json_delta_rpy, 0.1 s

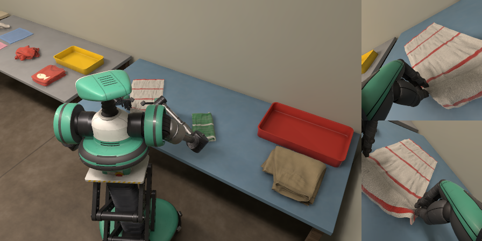R 511 -126 57, 13 8 -99, 98 13 14, 0, tips 16 41 124, 23 54 127, 5 50 126, -13 47 122, -28 49 109. L 538 69 57, 14 -10 -99, -99 5 -15, 0, tips 15 -37 125, 22 -52 126, 4 -50 124, -13 -47 122, -28 -49 109. Base. Camera -891 -403 1296, 73 7 -68, 6 -100 -3

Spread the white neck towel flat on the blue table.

{"left": {"position": {"x": -0.3, "y": 0.1, "z": -0.4}}}
